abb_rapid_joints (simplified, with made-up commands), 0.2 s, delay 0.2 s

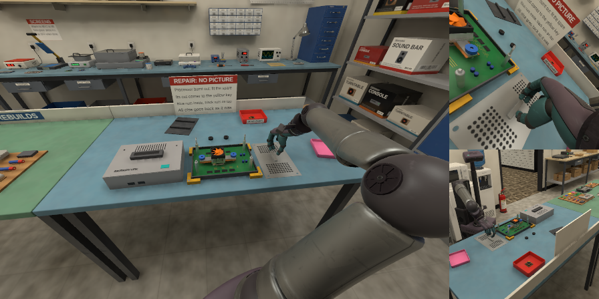R joints 96 26 63 88 1 51 -43, 452 -315 907, -1 0 -100, 100 2 -1, 26, tips 15 27 124, 23 67 125, 6 67 125, -10 40 66, -21 39 60. Torso joints 442. Base. Head -24 37. Camera 20 117 1342, 73 -32 -60, -41 -91 0
MoveAbsJ [95.8,25.7,62.8,87.8,1.5,51.2,-43.0], v10, fine, tool0;
g_MoveTo 25.5;
Set_thumb [14.8,26.6,124.2];
Set_index [23.4,67.1,125.4];
Set_middle [6.0,67.1,125.3];
Set_ring [-9.8,40.0,66.1];
Set_little [-21.5,38.9,59.7];
Set_torso [441.8];
Set_base [0.0,0.0,0.0];
Set_head [-24.0,37.2];

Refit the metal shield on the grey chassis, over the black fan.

MoveAbsJ [78.3,10.5,43.1,97.0,-14.1,38.7,11.2], v400, fine, tool0;
g_MoveTo 25.2;
Set_thumb [15.1,27.1,124.3];
Set_middle [6.0,67.1,125.2];
Set_ring [-9.8,39.9,65.4];
Set_little [-20.7,39.0,59.3];
Set_base [0.1,-0.1,0.0];
